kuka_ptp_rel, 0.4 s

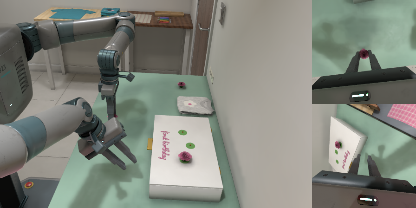R joints 116 54 -123 137 -119 54 -18, 546 -202 110, 47 25 -85, -81 -27 -53, 29. L joints 93 34 -97 131 88 -84 98, 437 112 58, 0 0 -100, 0 -100 0, 34. Torso joints 600. Base. Camera 639 -818 723, -2 84 -54, 100 4 4

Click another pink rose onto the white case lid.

L: PTP_REL {A1 2.35, A2 -4.36, A3 2.52, A4 -10.91, A5 4.53, A6 -2.18, A7 -6.60}
L: GRIP(31.6)
